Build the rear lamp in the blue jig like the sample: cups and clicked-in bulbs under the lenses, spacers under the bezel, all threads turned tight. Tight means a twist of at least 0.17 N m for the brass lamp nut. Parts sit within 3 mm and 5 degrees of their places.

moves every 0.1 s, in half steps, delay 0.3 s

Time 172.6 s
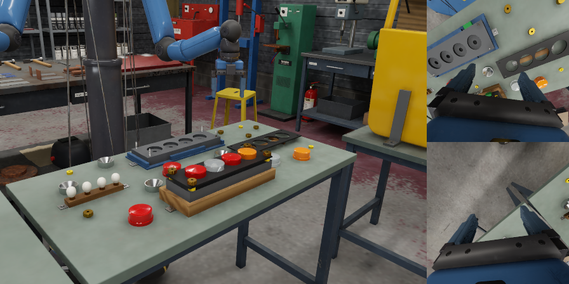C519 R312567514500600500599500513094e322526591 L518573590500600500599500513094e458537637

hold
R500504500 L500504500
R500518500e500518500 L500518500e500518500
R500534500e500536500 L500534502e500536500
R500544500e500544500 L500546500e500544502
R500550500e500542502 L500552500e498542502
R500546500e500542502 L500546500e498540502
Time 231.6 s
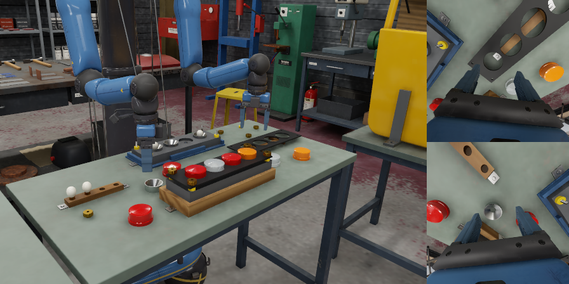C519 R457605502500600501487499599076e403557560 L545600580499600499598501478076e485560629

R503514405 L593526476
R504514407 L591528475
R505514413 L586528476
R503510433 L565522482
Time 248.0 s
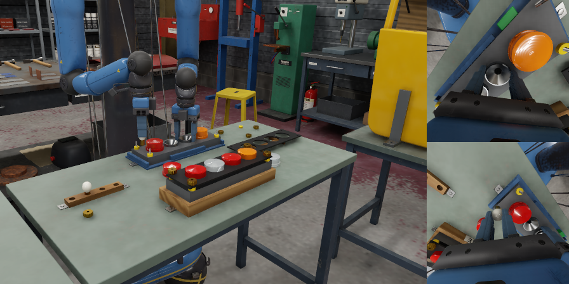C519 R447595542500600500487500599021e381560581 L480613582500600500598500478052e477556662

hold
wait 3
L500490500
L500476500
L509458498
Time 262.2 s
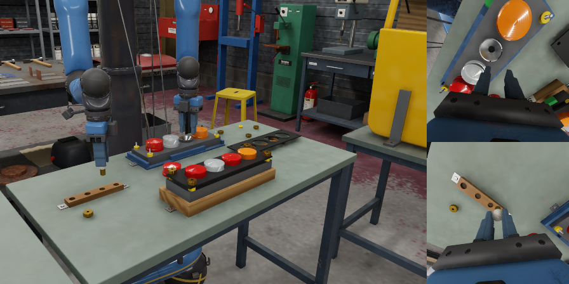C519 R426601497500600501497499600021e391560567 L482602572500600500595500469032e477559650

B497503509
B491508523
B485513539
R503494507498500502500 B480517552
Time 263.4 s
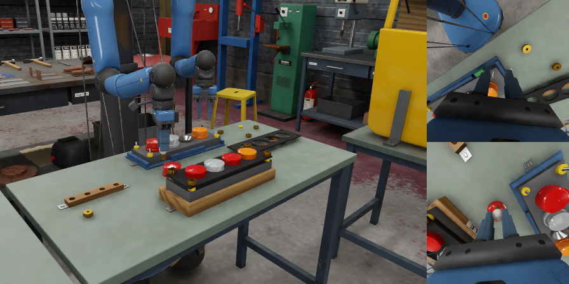C519 R467601530499600500464500593021e411560583 L497602619500600500600500502032e467559688

hold
hold
hold
hold
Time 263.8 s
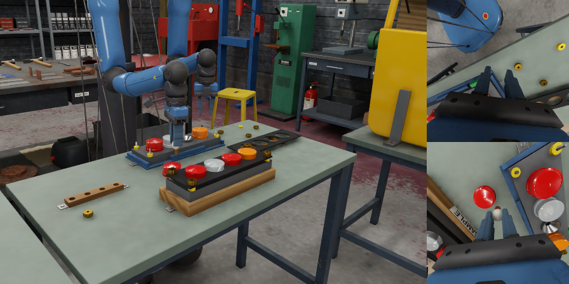C519 R474601538499600499458500591021e416560588 L498602629500600499600500509032e462559698

hold
hold
hold
hold
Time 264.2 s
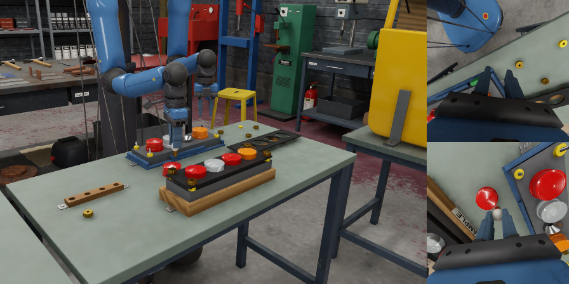C519 R474602536500600500458500591021e415560588 L498602627500600500600500509032e462559697

hold
R501494515500506500500 L513500507500506500500
R504486533500510500500 L531502520500512500500
R507478556500512500500 L551506532500512500500
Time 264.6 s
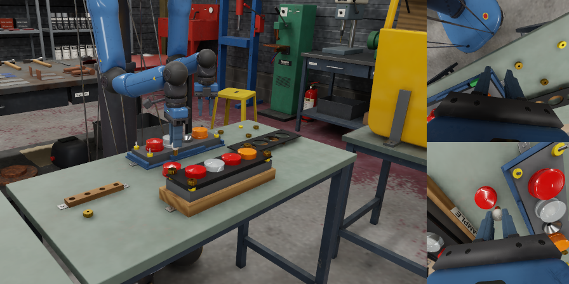C519 R474601537500600500458500591021e415560588 L498602628500600500600500509032e462559698

R511474576500514500500 L567510542500512500500
R512476584500512500500 L575512543500512500500
R511482586502512500500 L575514543500512498500
R511492588502514500500 L575518543500514498500
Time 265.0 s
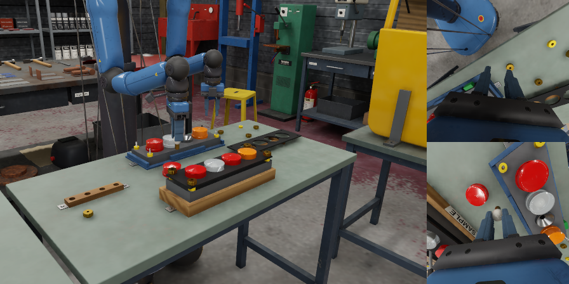C519 R475598546499600500465500594021e414560591 L506603633500600500600500501032e460559697

R513500588502514500500 L575520543500514498500
R511510586502512498500 L575520543500512498500
R511516578500512498500 L571520543502512498500
R509522557500512500500 L555518533502514498500
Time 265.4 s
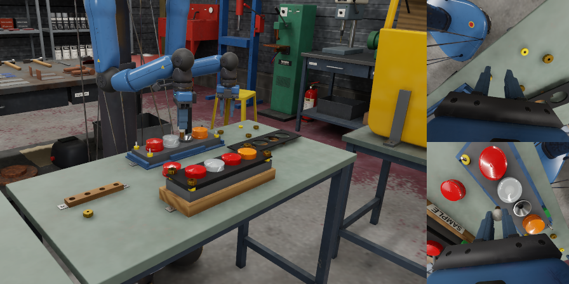C519 R478595566499600499475500597021e409561595 L523607642500600499600500491032e459560691

R505522536502512500500 L537512522500512498500
R501514516 L518506510500506500500
hold
hold
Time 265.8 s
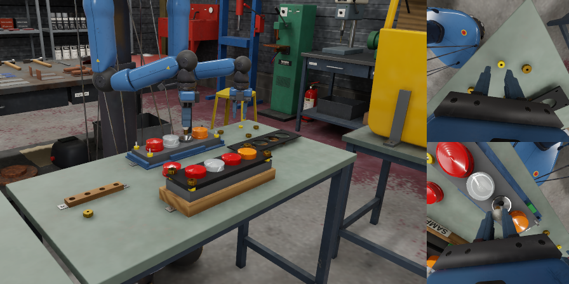C519 R480599580499600499484501599021e405561596 L536611651500600500598500481032e464560686

R500500500 L500498500500500498500
hold
hold
hold
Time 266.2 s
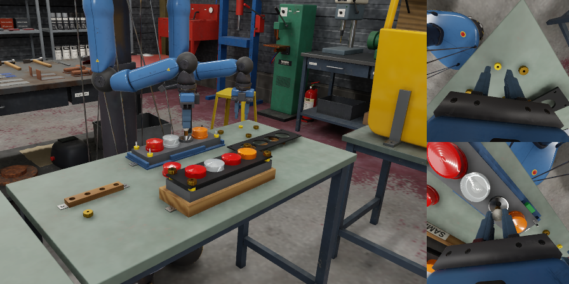C519 R480600582499600500486500599021e404561596 L538612651500600500598500479032e466561685

R498510502 L498520498
R497522504 L499538496
R498526502 L500542498
R500524502 L500536498
R500520500 L500524500
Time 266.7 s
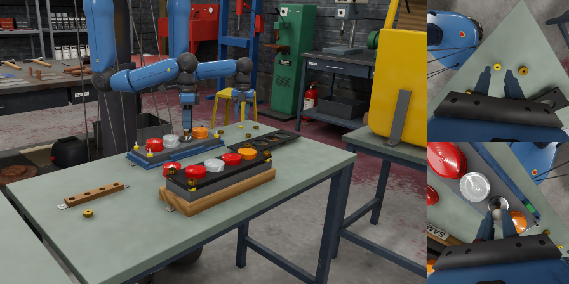C519 R480600582499600500486500599021e404561596 L538612651501600500598499479032e465560686

R500516500 L500512500500500500480
R500516500 L500506500
R500518500
R500512500
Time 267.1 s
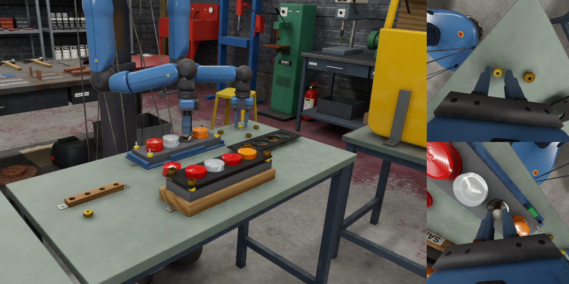C519 R480606582499600500486500599021e403561597 L538621651501600500598499479032e465560686

R500504500
hold
hold
L500500500500500500493
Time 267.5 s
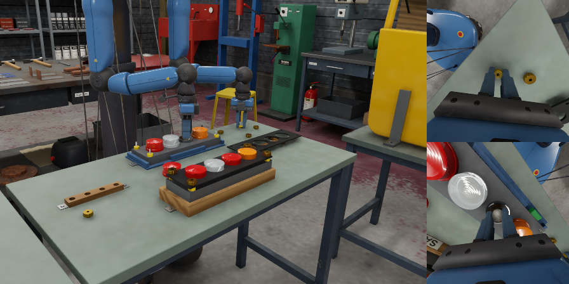C519 R480610582499600500486500599021e402560597 L538622651500600500598500479017e466561685

L500500500500500500504
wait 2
R500508500
R500518500
R498526500
R498532502
R498534502
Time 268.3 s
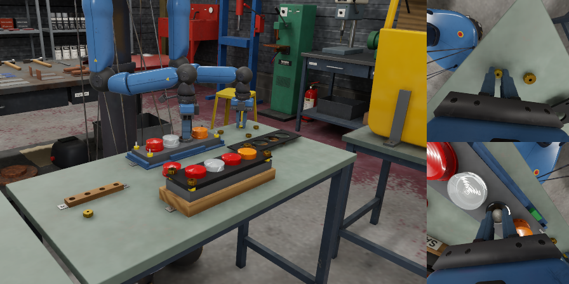C519 R480610582499600500486500599021e402560597 L538622651500600500598500479017e466560685

hold
R498526502
R498516502
R498506502
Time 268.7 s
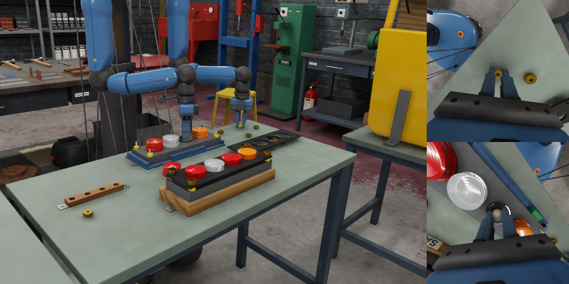C519 R480610582500600499486501599021e402560597 L537622651501600500598499479017e466560685

R498496502
R500494502
hold
hold
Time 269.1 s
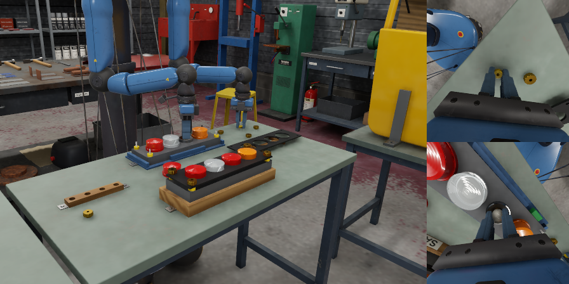C519 R480610582500600500486500599021e402561597 L538622651500600500598500479017e466561685

R500496502
R500500500500500500514
hold
hold
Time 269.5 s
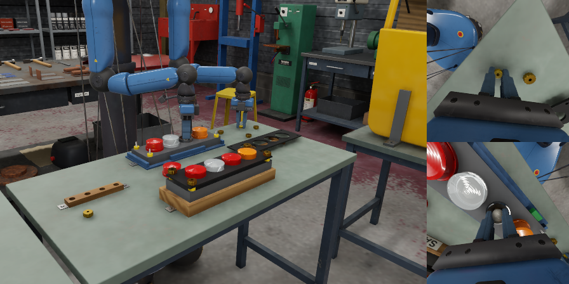C519 R480610582499600500486500599021e402561597 L538622651500600500598500479017e466561685

hold
hold
hold
R500498500 L500498500
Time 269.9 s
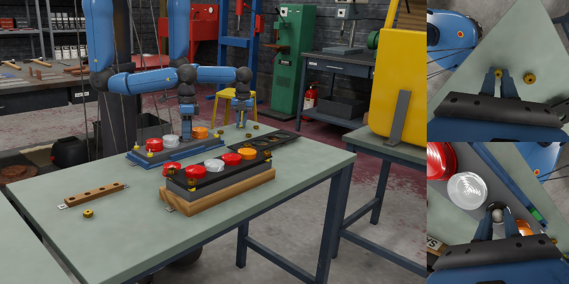C519 R480610582499600500486500599034e402560597 L538622651500600500598500479017e466560685

R500484500 L498484500
R499468496 L495466497
R495460475 L481450482
R491460451500500500540 L466442467
R489474433500502500540 L450450453
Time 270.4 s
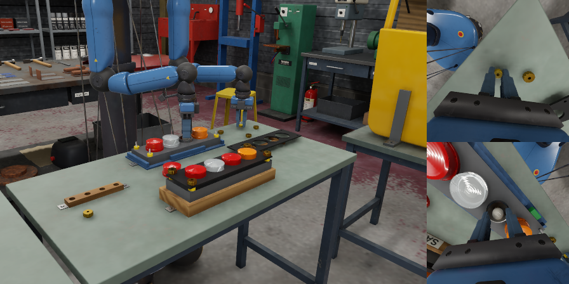C519 R480608582499600500486500599035e402560597 L538620651501600500598499479017e465561686

R489490420500502500540 L440464443
R488500416500500500540 L437474438
R488502418500500500528 L437478438
R488506418498500502500 L437480438
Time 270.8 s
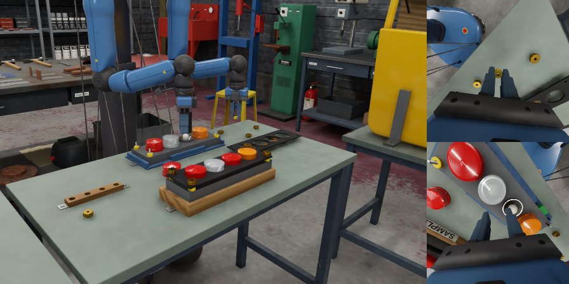C519 R478601570500600500487500599041e405561597 L529608642501600500598499479017e464560687

R490510418 L437482438
R489520420 L435482436
R489528424 L435484436
R488534426 L435486436
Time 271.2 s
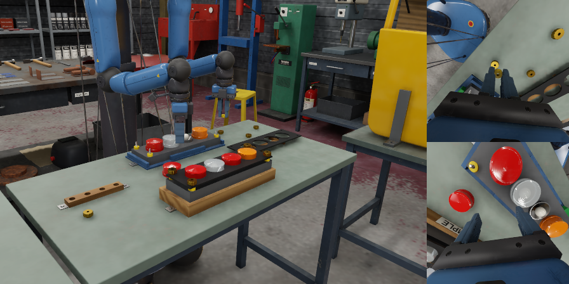C519 R475602551499600500487500599076e409561594 L515603629501600500598499479017e464560689

R490534429 L438488441
R493528444 L452492454500502502500
R495520464 L467496469
R497508483 L485498485
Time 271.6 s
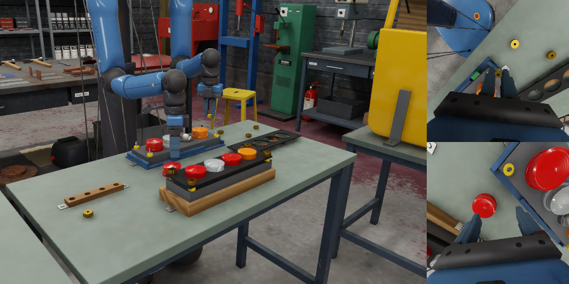C519 R473608535499600500487500599076e414560589 L500600615501600500598499479017e468561686

hold
L500500500
hold
hold
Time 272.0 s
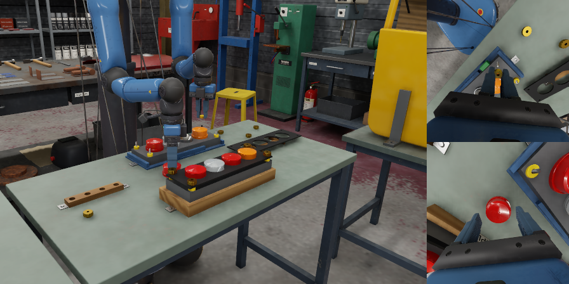C519 R472612527499600500487500599076e417559585 L494599609500600500598500478017e469561682

hold
hold
R502514500 L500512502
R502528500 L500526502
R502528500 L500530502
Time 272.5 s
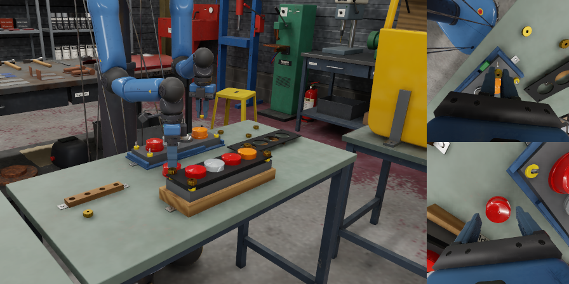C519 R472612528499600500487500599076e417559585 L494599609500600500598500478017e469561682

R500524500 L500528502
R500516500 L500520500
R500510500500500500476 L500514500
L500508500
